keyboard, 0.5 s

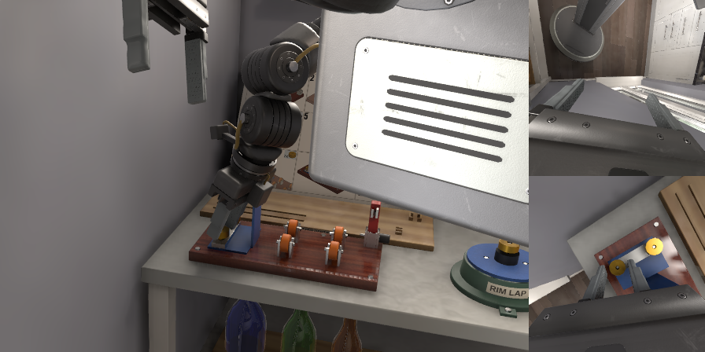R -45 440 926, -32 93 19, 52 0 86, 38. L -92 136 642, 12 84 -52, -39 -44 -81, 110. Camera 1358, 2 35 94, 100 -5 0

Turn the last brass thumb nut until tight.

R> a2 f3 w2 k3 l6
